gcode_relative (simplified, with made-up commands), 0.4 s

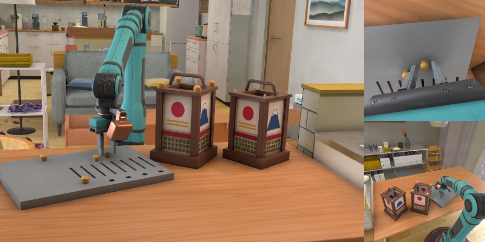R 418 -226 46, 0 0 -100, -25 97 0, 36. Camera 1846 -696 519, -86 45 -24, 46 89 3

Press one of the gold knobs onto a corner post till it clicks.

G91 G1 X0.3 Y0.2 Z-1.4
